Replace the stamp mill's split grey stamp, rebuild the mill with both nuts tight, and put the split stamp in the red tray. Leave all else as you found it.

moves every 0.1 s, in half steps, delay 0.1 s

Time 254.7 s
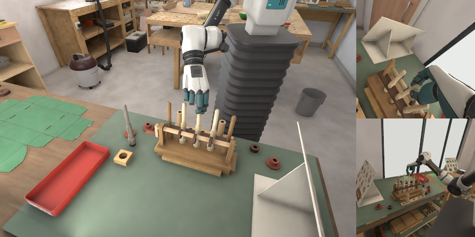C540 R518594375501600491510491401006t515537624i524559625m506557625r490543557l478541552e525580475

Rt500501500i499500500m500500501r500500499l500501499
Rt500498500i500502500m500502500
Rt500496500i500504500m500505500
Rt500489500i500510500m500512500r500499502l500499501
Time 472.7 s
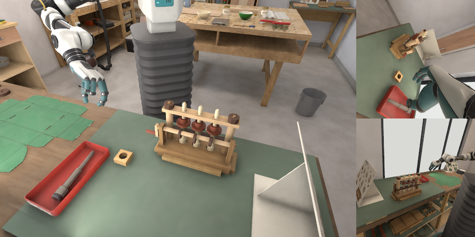C540 R425596390491589455594493467050t515514625i524579625m506579625r490540566l479539559e362543483

hold
hold
hold
hold
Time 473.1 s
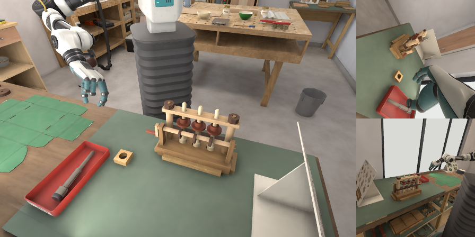C540 R425596390491589455594493467050t515514625i524579625m506579625r490540566l479539559e362543483

hold
hold
hold
hold
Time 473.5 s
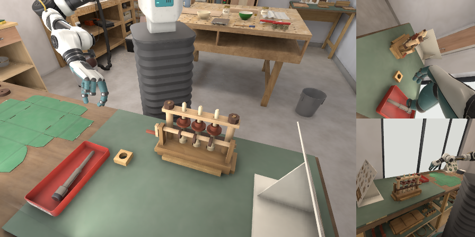C540 R425596390491589455594493467050t515514625i524579625m506579625r490540566l479539559e362543483

done
